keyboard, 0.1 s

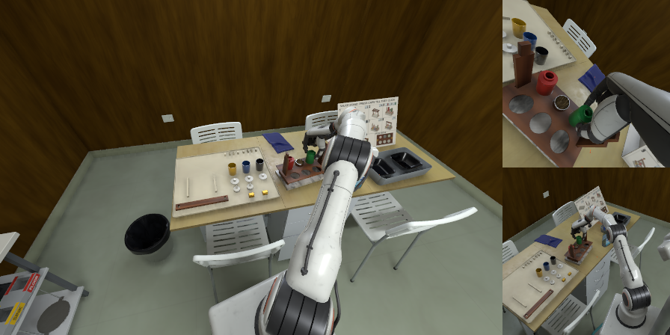R 323 677 822, 0 100 -2, -57 2 82, 28, tips 20 33 176, 21 99 178, 9 64 89, -14 61 79, -31 59 72. Base. Head -24 43. Camera 794, 0 69 72, 100 0 0

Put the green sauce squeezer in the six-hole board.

> r10 z7 thumb 1 -2 0 index 0 2 0 middle 0 -2 5 ring 0 -1 3 little 0 -1 2
